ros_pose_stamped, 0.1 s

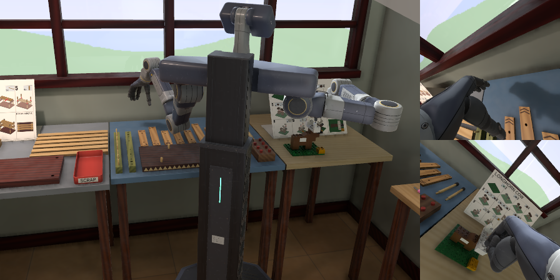R 455 -279 177, 12 7 -99, 87 47 14, 0, tips 22 44 80, 18 48 125, 6 43 74, -10 40 66, -22 39 60. L 433 580 167, 0 0 -100, -50 -87 0, 96, tips 15 12 123, 21 -106 124, 4 -106 125, -13 -107 122, -28 -104 102. Base. Camera -1363 -300 804, 88 25 -39, 29 -96 3
right_pose: {position: {x: 0.4552, y: -0.2792, z: 0.1766}, orientation: {x: 0.510, y: 0.857, z: 0.060, w: 0.034}}
right_gripper: {position: 0.0000}
right_thumb: {thumb_x: 0.0215, thumb_y: 0.0442, thumb_z: 0.0802}
right_index: {index_x: 0.0176, index_y: 0.0477, index_z: 0.1245}
right_middle: {middle_x: 0.0061, middle_y: 0.0435, middle_z: 0.0743}
right_ring: {ring_x: -0.0101, ring_y: 0.0400, ring_z: 0.0664}
right_little: {little_x: -0.0221, little_y: 0.0389, little_z: 0.0599}
left_pose: {position: {x: 0.4333, y: 0.5797, z: 0.1669}, orientation: {x: 0.966, y: -0.259, z: 0.001, w: 0.002}}
left_gripper: {position: 0.0960}
left_thumb: {thumb_x: 0.0150, thumb_y: 0.0120, thumb_z: 0.1231}
left_index: {index_x: 0.0211, index_y: -0.1057, index_z: 0.1242}
left_middle: {middle_x: 0.0040, middle_y: -0.1062, middle_z: 0.1253}
left_ring: {ring_x: -0.0126, ring_y: -0.1069, ring_z: 0.1215}
left_little: {little_x: -0.0282, little_y: -0.1044, little_z: 0.1022}
base: {forward: 0.0000, left: 0.0000, turn_left: 0.000}

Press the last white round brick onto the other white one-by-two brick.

right_pose: {position: {x: 0.4575, y: -0.2780, z: 0.1740}, orientation: {x: 0.510, y: 0.857, z: 0.060, w: 0.035}}
right_thumb: {thumb_x: 0.0207, thumb_y: 0.0443, thumb_z: 0.0802}
right_index: {index_x: 0.0168, index_y: 0.0473, index_z: 0.1241}
right_middle: {middle_x: 0.0061, middle_y: 0.0435, middle_z: 0.0742}
right_ring: {ring_x: -0.0103, ring_y: 0.0404, ring_z: 0.0665}
right_little: {little_x: -0.0220, little_y: 0.0389, little_z: 0.0598}
left_pose: {position: {x: 0.4334, y: 0.5796, z: 0.1670}, orientation: {x: 0.966, y: -0.259, z: 0.001, w: 0.001}}
base: {forward: 0.0000, left: -0.0003, turn_left: 0.000}
